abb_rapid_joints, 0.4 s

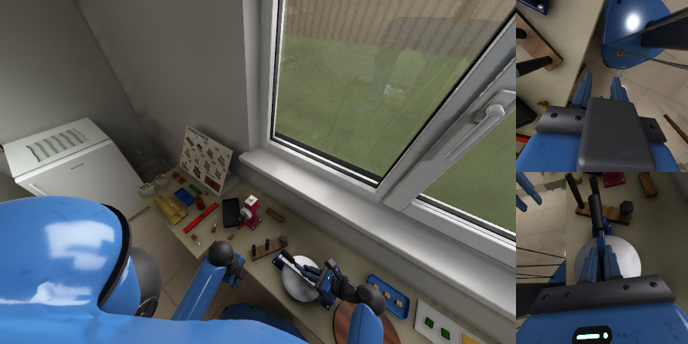R joints 8 -23 121 49 -87 103, 345 -85 107, 25 72 -65, 94 -33 0, 13. L joints -7 -31 136 11 -104 -85, 239 155 90, -1 -18 -98, -100 8 -1, 36. Torso joints 711. Base. Camera 105 27 858, 65 24 -72, 34 -94 0
T_ROB_R: MoveAbsJ [8.2,-23.2,120.7,48.6,-86.5,103.0], vmax, fine, tool0;
T_ROB_R: g_MoveTo 13.3;
T_ROB_L: MoveAbsJ [-7.2,-30.9,135.7,10.6,-103.6,-84.6], vmax, fine, tool0;
T_ROB_L: g_MoveTo 36.5;
Set_torso [710.5];
Set_base [0.0,0.0,0.0];

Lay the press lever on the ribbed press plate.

T_ROB_R: MoveAbsJ [7.6,-23.0,117.7,48.8,-84.1,101.2], vmax, fine, tool0;
T_ROB_R: g_MoveTo 0.0;
Set_base [-0.2,0.0,0.0];
